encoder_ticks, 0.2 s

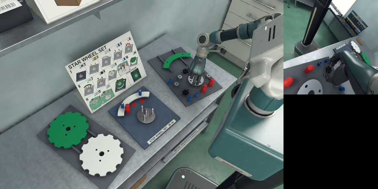R joints 16 89 -52 91 129 -67 -121, 302 -420 881, 1 1 -100, -21 98 1, 33, tips 14 23 124, 24 71 125, 6 71 125, -10 41 66, -21 39 59. Torso joints 781. Base. Camera 147 420 1812, 31 -51 -80, -85 -53 1
2230,3065,1456,3085,3513,1284,672,33,14,23,124,24,71,125,6,71,125,-10,41,66,-21,39,59,781,0,0,2048

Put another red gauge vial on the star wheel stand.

2198,3106,1428,3042,3559,1263,543,33,15,23,124,24,71,125,6,71,125,-10,41,65,-22,39,59,781,0,0,2048
